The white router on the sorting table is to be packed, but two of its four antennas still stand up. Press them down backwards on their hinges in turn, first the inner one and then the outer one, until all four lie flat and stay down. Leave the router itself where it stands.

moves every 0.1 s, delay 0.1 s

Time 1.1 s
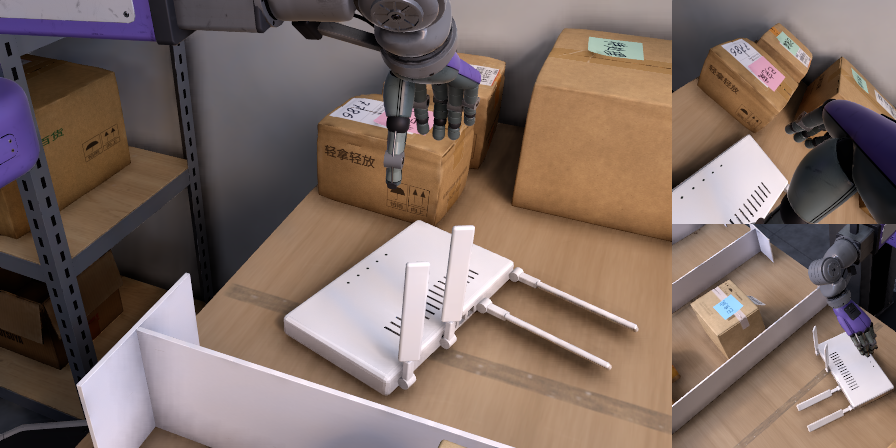C535 R520582405500600500540500592093t515490622i521603619m504605623r487605619l472601598e489534385

hold
R498494501499504501500
R497486501497510502500
R495481500495515502500
R494479499494516503500
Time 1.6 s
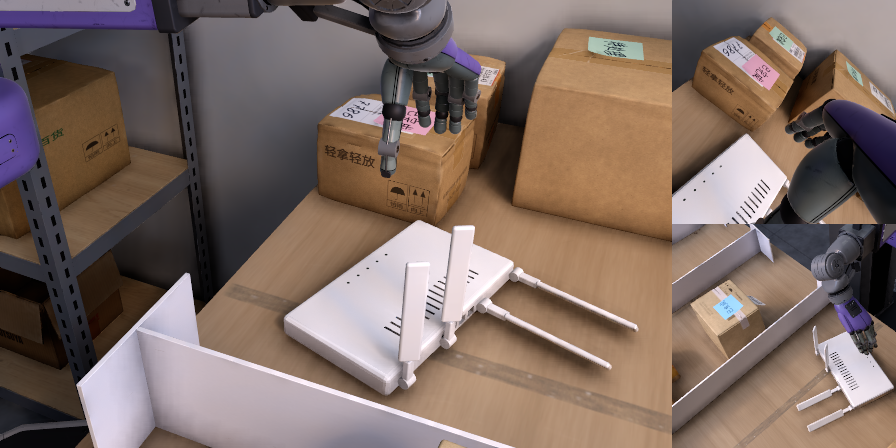C535 R520579405498600497548503588093t515490622i521603619m504605623r487605619l472601598e487531386

R493480499494517504500
R494481498494518504500
R493483498495517504500
R493484497495517505500
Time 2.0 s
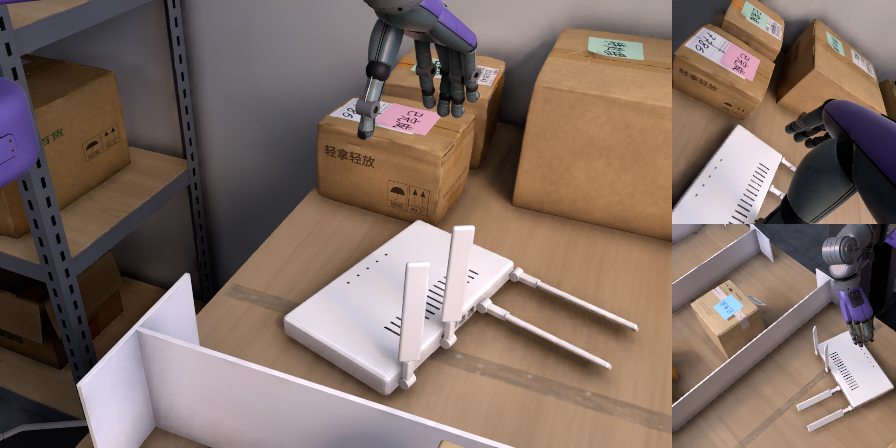C535 R517571404491599490568513572093t515490622i521603619m504605623r487605619l472602598e482523391

R493486497495517506500
R493488497495517506500
R493489498496517506500
R493490498496518506500
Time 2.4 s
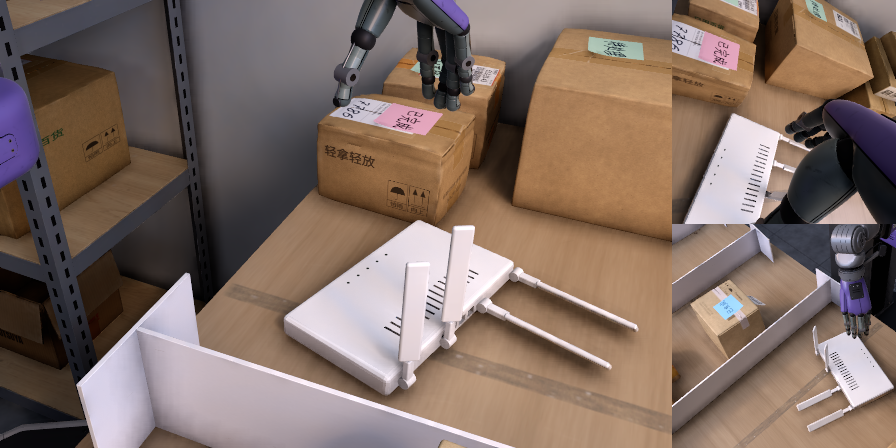C535 R514566403480597487582523552093t515490622i521603619m504605623r487605619l472602598e479517395

R493492499497518506500
R493494499497517506500
R494496499498517507500
R494497499498517507500
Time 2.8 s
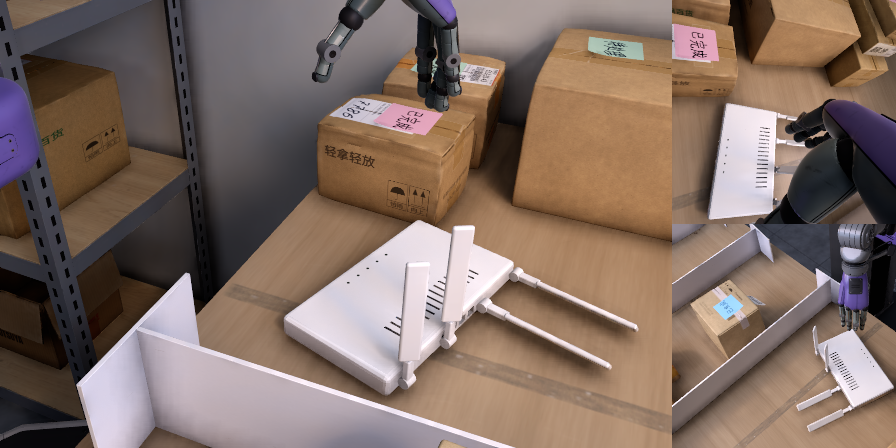C535 R510562402469595490590533529093t515490622i521603619m504605623r487605619l472602598e478513398

R494498500498517507500
R494499500499517507500
R495501500499517507500
R495503500500517507500
